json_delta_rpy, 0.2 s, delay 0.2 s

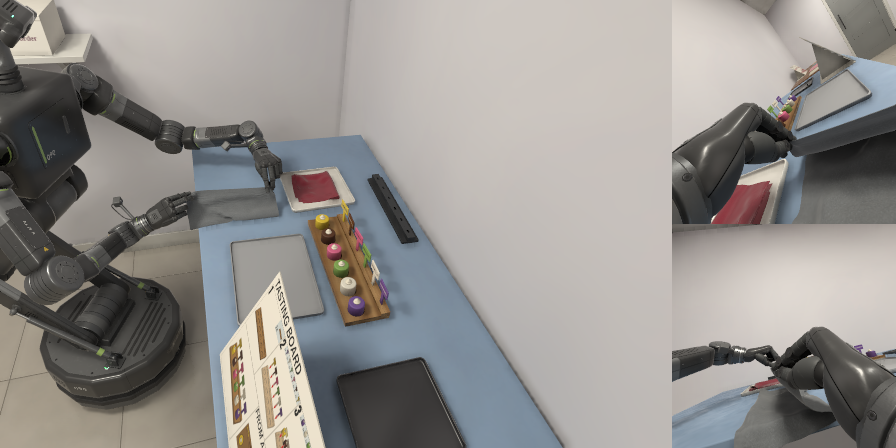R 388 80 898, 56 83 -9, 58 -30 76, 0, tips 15 45 124, 25 48 125, 6 48 126, -10 43 56, -22 42 51. L 629 181 898, 34 -47 -82, -48 66 -58, 0, tips 17 -49 123, 27 -53 126, 5 -40 121, -10 -43 56, -22 -42 51. Base. Camera 923 -958 1770, -4 75 -66, 99 12 7

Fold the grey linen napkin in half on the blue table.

{"right": {"position": {"x": -4.5, "y": 10.2, "z": -10.5}, "rotation": {"roll": -2.0, "pitch": -0.7, "yaw": 0.8}, "grip": 0.01}, "left": {"position": {"x": -4.5, "y": 10.2, "z": -10.9}, "rotation": {"roll": -0.7, "pitch": -0.7, "yaw": 0.0}}}
